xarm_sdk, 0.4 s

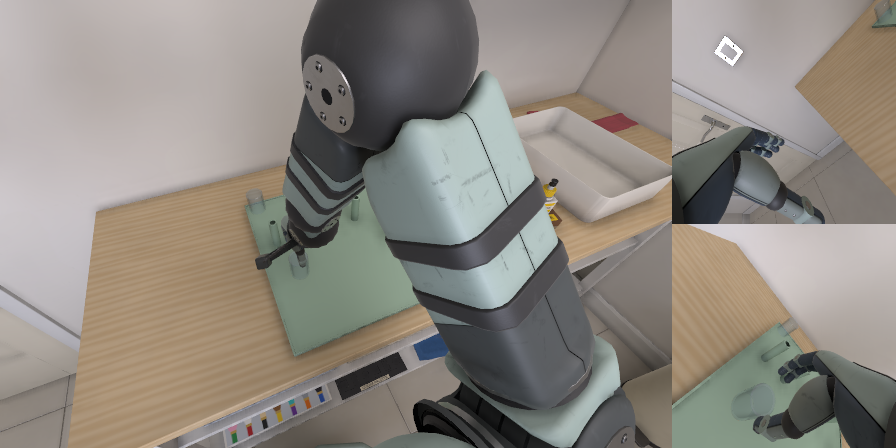R 483 -183 91, 0 0 -100, 98 -18 0, 56, tips 12 5 104, 20 74 105, 5 73 105, -9 34 55. L 457 327 203, 0 0 -100, -100 0 0, 81, tips 13 10 103, 18 -89 104, 3 -89 105, -11 -90 102. Base. Head -33 48. Camera 120 -42 600, 56 -36 -75, -54 -84 0
right.set_servo_cartesian([483.1, -183.3, 90.7, 179.8, 0.2, 79.7])
right.set_gripper_position(588)
right.move_thumb(12.2, 5.2, 104.4)
right.move_index(20.4, 73.7, 105.4)
right.move_middle(5.1, 73.3, 105.5)
right.move_ring(-8.7, 33.8, 55.2)
left.set_servo_cartesian([457.0, 326.7, 203.5, 179.9, 0.0, -90.0])
left.set_gripper_position(850)
left.move_thumb(12.6, 10.3, 103.3)
left.move_index(17.7, -89.0, 104.3)
left.move_middle(3.4, -89.5, 105.3)
left.move_ring(-10.6, -90.1, 102.1)
base.move(0.0, 0.0, 0.0)
head.move(-32.9, 48.4)

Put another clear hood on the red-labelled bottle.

right.set_servo_cartesian([483.3, -184.6, 59.3, 179.7, -0.1, 79.7])
right.move_thumb(12.4, 4.9, 104.3)
right.move_index(20.4, 73.9, 105.4)
right.move_middle(5.1, 72.7, 105.5)
right.move_ring(-8.7, 33.6, 55.4)
left.set_servo_cartesian([457.0, 326.8, 203.4, 179.9, 0.0, -90.0])
base.move(0.0, 0.1, 0.0)
